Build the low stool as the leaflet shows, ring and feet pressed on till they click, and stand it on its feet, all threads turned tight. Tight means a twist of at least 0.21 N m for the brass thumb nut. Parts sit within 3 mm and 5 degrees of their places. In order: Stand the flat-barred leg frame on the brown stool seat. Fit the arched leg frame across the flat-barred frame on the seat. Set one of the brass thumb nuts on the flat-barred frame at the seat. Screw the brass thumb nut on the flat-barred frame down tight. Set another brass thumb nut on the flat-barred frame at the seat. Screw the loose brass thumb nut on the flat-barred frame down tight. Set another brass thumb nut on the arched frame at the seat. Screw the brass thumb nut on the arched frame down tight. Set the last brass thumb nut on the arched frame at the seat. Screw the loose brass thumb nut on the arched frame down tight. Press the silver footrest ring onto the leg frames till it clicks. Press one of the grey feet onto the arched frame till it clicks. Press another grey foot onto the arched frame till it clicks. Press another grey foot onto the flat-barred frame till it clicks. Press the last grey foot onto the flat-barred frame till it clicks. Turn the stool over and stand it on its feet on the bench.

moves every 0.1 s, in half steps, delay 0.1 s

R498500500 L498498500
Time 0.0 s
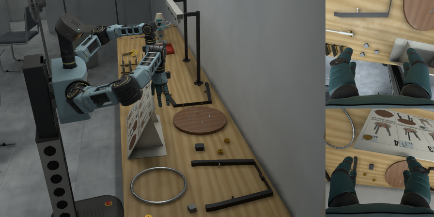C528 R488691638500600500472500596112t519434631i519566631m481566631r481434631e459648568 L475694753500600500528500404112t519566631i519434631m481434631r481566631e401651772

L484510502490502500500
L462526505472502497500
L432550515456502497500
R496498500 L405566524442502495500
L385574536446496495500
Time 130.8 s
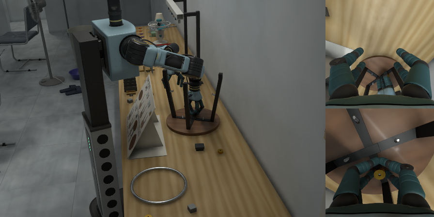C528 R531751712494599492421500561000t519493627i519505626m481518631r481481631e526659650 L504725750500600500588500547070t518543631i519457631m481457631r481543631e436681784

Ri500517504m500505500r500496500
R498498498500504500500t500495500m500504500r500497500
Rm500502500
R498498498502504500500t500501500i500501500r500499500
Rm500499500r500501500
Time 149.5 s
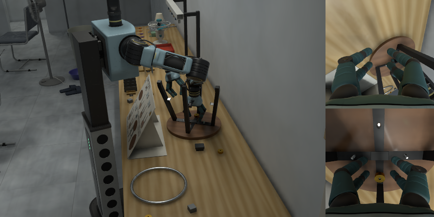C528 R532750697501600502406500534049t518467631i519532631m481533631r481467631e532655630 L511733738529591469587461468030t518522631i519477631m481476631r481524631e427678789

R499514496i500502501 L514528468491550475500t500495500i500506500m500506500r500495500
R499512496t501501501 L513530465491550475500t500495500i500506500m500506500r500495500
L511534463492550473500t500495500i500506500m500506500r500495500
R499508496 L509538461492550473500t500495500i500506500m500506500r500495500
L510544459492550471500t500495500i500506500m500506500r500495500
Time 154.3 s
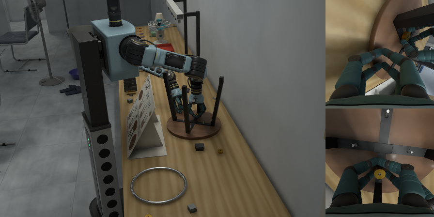C528 R534751701498600491402500522000t519492625i519501622m481517629r481482630e530657641 L515754723529574439531433433000t518510631i519498627m481499628r481511631e432686780

R497500492500502500500t499513492i500483487m500463475r500538474 Lt500498499i500495502
R497500492500508500500t500507496i500490493m500470483r500532482
R495500491500528500500t500501499i500498498m500478489r500524488
R491500493500552500500t500495502i500507503m500486495r500515494 L498508498
R488500496500570500500t500490504i500515506m500496499r500506498
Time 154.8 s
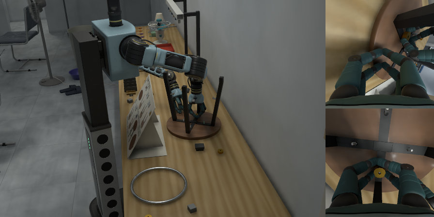C528 R534751702497600491403500525000t519490626i519501622m481517629r481483630e530657641 L515754723528574439531433433000t518511631i519499627m481499627r481511631e432686780

R488500498500576500500t500487504i500519507m500501500r500501500 Lm500496501
R490500497498558502500m500501500r500500501
R492500497500536502500t500494502i500511504m500503501r500499501 Lm500496502r500496499
R496500497500518500500i500507502m500503501r500498500 L498508498
Rm500503501r500498500
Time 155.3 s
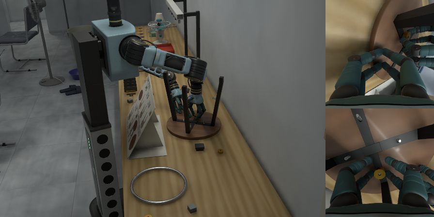C528 R532751702494600492420500560025t519477630i519519629m481520630r481479631e529659640 L515754723529574439531433433000t518511631i519499626m481499626r481511631e432686780

R498500500500506500500r500498500 Li500494502
Ri500501500 L498510498t500498499r500496498
R498500500500504500500t500501500
R500500500500504500500t500502500i500499500 Li500494503
L498508498
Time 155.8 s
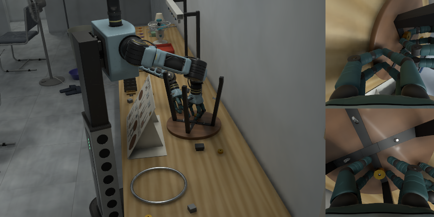C528 R532751702494600493424500565032t519476631i519524631m481523631r481477631e529659639 L515754723528574439531433433000t518511630i519499625m481500626r481512631e433686780

Rt500502500
Rt500501500
hold
R498500498t500499500
Lr500496499
Lm500495503
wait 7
Rt499500500
hold
hold
hold
Rt501500500
hold
hold
hold
hold
hold
Lr500497498
hold
hold
Lt500498500
Rt499500500
Lr500496499
hold
hold
Rt501500500
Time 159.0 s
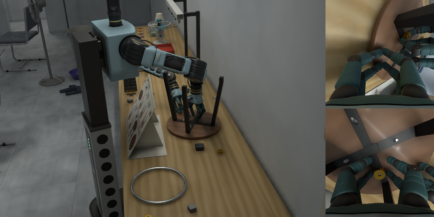C528 R532751702494600493425500566029t518477631i519523631m481523631r481477631e529659639 L515755723528574439531433433000t518511631i519499625m481500626r481512631e433686780

L498510498
L498508498
hold
Ri500499500m500499500r500501500
R500500498500504500500t500501500
R503498496500492500500 L498510498
R505498495500458500500e503488508
R509500493500422500500 L498508498
R513500494500398500500 Lm500494503
R515500494500392500500
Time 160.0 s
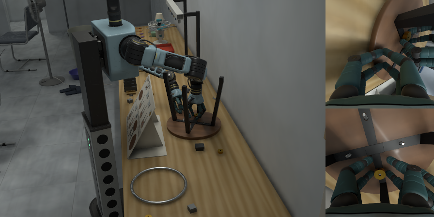C528 R533751701495600492411500546027t519478631i519522631m481522631r481478631e530658640 L515755723528574439531433433000t518511631i519500625m481500626r481512631e433686780

R515500496500390500500
R514500498500404500500t500509500i500492500m500491500r500509500 L498510498
R510498499500436500500t500508498i500489497m500488497r500512497
Rt500523490i500467484m500467483r500533483 L498508498
R500500498500492500500t500531478i500455464m500452461r500548461
